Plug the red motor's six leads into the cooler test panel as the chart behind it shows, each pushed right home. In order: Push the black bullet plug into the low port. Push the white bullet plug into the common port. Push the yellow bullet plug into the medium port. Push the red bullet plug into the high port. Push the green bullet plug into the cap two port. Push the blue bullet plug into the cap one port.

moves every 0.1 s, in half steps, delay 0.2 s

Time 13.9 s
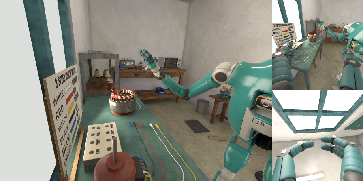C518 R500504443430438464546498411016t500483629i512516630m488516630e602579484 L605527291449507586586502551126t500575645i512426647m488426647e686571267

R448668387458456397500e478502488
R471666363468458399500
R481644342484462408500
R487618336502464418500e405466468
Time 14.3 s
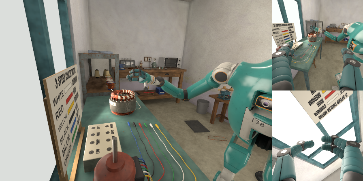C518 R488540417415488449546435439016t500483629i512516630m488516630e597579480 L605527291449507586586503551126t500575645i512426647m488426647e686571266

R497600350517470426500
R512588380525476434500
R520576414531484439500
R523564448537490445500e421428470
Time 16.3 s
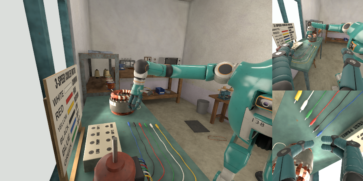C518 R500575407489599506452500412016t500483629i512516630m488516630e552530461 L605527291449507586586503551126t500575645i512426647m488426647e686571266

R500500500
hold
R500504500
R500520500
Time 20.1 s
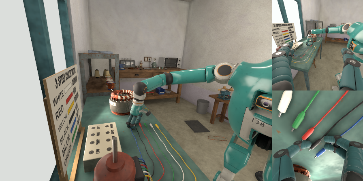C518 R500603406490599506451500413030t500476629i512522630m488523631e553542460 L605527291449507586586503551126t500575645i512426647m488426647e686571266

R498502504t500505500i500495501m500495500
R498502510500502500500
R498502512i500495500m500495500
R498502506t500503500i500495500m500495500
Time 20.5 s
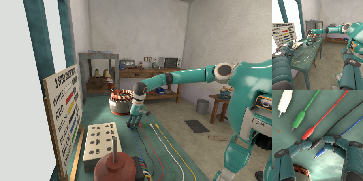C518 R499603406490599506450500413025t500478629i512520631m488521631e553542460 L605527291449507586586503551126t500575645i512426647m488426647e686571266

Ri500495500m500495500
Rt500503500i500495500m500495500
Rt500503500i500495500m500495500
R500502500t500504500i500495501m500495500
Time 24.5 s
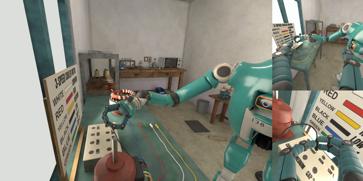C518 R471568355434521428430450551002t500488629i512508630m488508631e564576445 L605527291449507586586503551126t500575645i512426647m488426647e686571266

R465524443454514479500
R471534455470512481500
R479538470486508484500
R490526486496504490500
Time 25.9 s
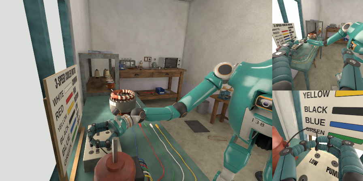C518 R461576340427509432432491573002t500488629i512508630m488508631e566582419 L605527291449507586586503551126t500575645i512426647m488426647e686571266

R498510502
R498512502
R500512500
R500510500
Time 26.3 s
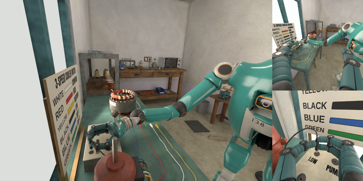C518 R460579340427509432432493573002t500488629i512508630m488508631e566581419 L605527291449507586586503551126t500575645i512426647m488426647e686571266

R500510500500500498500
R500512500t500515490i500487493m500486492
R502516500
R502518500
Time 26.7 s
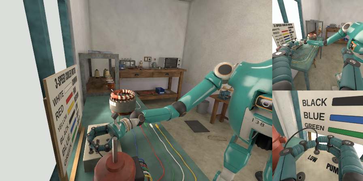C518 R460580340427509432432493573002t500488630i512507630m488508631e566581420 L605527291449507586586503551126t500575645i512426647m488426647e686571266

R500522500
R500520500
R502524500
R502528500
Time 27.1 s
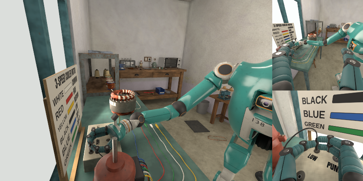C518 R460582340427508432432493573002t500488630i512507631m488508631e565581420 L605527291449507586586503551126t500575645i512426647m488426647e686571267

R502532502
R502534502504500496500
R502532500
R502536500
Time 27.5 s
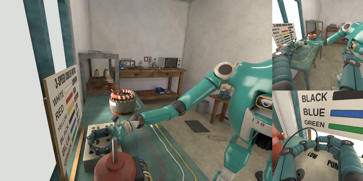C518 R460583340427508432432493573002t500488630i512507631m488508631e565580421 L605527291449507586586503551126t500575645i512426647m488426647e686571267

R496504500500500500500
R500504500502500498500
R500504498
hold
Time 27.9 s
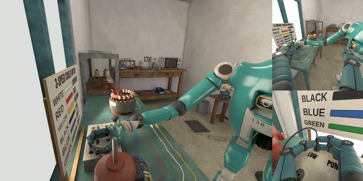C518 R460583340427508432432493573002t500488630i512507631m488507631e565580421 L605527291449507586586502551126t500575645i512426647m488426647e686571267

L500500500
hold
R500504500
R502506500
R502510500
hold
R502510500502498498500
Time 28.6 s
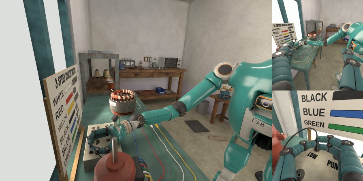C518 R460583340427508433432493573002t500488630i512507631m488507631e566581420 L605527291449507586586503551126t500575645i512426647m488426647e686571266

hold
hold
R500500500500500500500
hold
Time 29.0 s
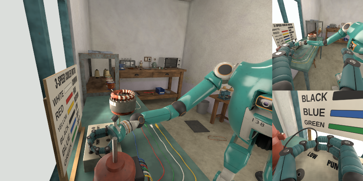C518 R460583340427509432432493573002t500488630i512507631m488507631e565581421 L605527291449507586586503551126t500575645i512426647m488426647e686571266

hold
L500500500
Rt500516489
Rt500512492i500491494m500491493
Rt500503497i500501498m500500497
Rt500496499i500508500m500507499
Rt500495500i500509500m500508500
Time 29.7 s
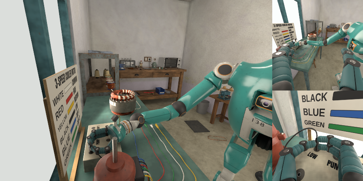C518 R460583340427508432432493573003t500488630i512507631m488508631e565581421 L605527291449507586586503551126t500575645i512426647m488426647e686571266

Rt500495500i500508500m500508500
Ri500504500m500504500
Rt500499500i500501500
R502502502
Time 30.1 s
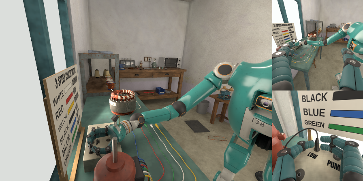C518 R460583340427508432432493573014t500484629i512515630m488515631e565581421 L605527291449507586586503551126t500575645i512426647m488426647e686571266

R514500518502498504500
R533496537506494510500
R547488555518488516500
R557478563532480521500
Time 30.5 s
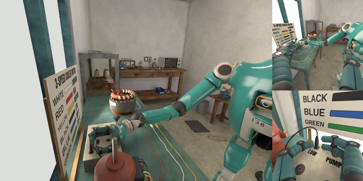C518 R462583343428508431431490572017t500482629i512517630m488516630e566582423 L605527291449507586586503551126t500575645i512426647m488426647e686571266

R559478561542474521500
R555484551546472519500
R549486545548474517500
R547488543548476517500
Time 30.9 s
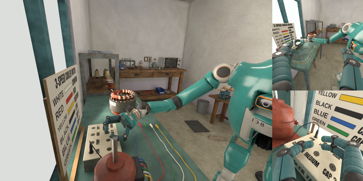C518 R476579357438519424424459551017t500483629i512517630m488516630e568578450 L605527291449507586586503551126t500575645i512426647m488426647e686571267

R543490541548476515500
R541492539550476513500
R539494537550476513500
R537496535550476511500
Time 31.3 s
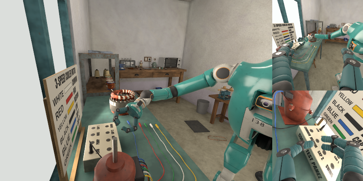C518 R485577365447538424425438522017t500483629i512516630m488516630e567568463 L605527291449507586586503551126t500575645i512426647m488426647e686571267

R537496535550476511500
R539496535550478511500
R539498535550478509500
R539500535550476507500
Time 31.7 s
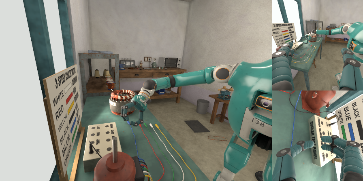C518 R494577374455560434431430483017t500483629i512516630m488516630e564550472 L605527291449507586586503551126t500575645i512426647m488426647e686571267

R539502535550476505500
R541506537552478503500
R547508541552478501500
R551512545550478497500
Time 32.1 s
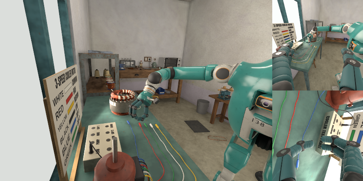C518 R503578382460580455441440446017t500483629i512516630m488516630e562535475 L605527291449507586586503551126t500575645i512426647m488426647e686571267

R555520549550478491500
R557528553550478487500
R557548555548482479500
R555566555541488471500
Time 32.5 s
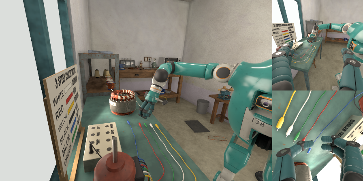C518 R514582394468593482452468418017t500483629i512516630m488516630e560525474 L605527291449507586586503551126t500575645i512426647m488426647e686571267

R539570537525498472500
R518562518512508478500
R506538506
R500512500500502496500
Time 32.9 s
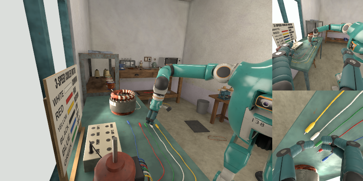C518 R525598404488599506453500412017t500483629i512516630m488516630e558532470 L605527291449507586586503551126t500575645i512426647m488426647e686571267

R500500500
hold
hold
hold
R500502500500502502500t500493500i500506500m500507500
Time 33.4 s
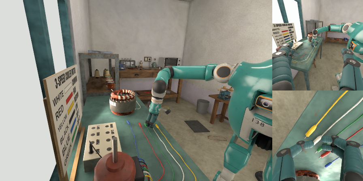C518 R525599404490599506452501412017t500483629i512516630m488516630e558533470 L605527291449507586586503551126t500575645i512426647m488426647e686571266

R498504500500506502500
R498506500
R498508500500502500500i500503500m500502500
R500510500
R500512500
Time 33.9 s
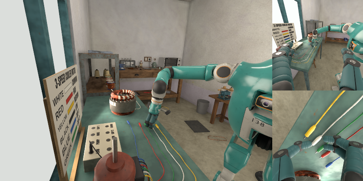C518 R525600404490599506450500413028t500476629i512522630m488522630e558533470 L605527291449507586586503551126t500575645i512426647m488426647e686571267

R500512500
R500510500
R500510500
R500512500
